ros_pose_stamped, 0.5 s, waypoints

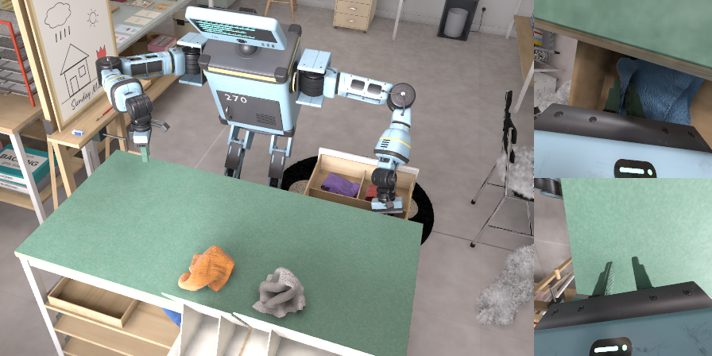R 508 -257 941, -1 0 -100, 94 35 -1, 31. L 336 649 698, 26 31 -92, 5 -95 -31, 11. Base. Camera 1787 541 2019, -75 -20 -63, -29 96 4
right_pose: {position: {x: 0.5079, y: -0.2567, z: 0.9412}, orientation: {x: -0.569, y: -0.823, z: 0.003, w: 0.003}}
right_gripper: {position: 0.0313}
left_pose: {position: {x: 0.3357, y: 0.6490, z: 0.6978}, orientation: {x: -0.979, y: -0.004, z: -0.132, w: 0.156}}
left_gripper: {position: 0.0113}
base: {forward: 0.0000, left: 0.0000, turn_left: 0.000}

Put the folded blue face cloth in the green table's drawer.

right_pose: {position: {x: 0.5081, y: -0.2563, z: 0.9414}, orientation: {x: -0.569, y: -0.823, z: 0.003, w: 0.002}}
left_pose: {position: {x: 0.3287, y: 0.6421, z: 0.7334}, orientation: {x: -0.982, y: -0.001, z: -0.129, w: 0.139}}
left_gripper: {position: 0.0371}
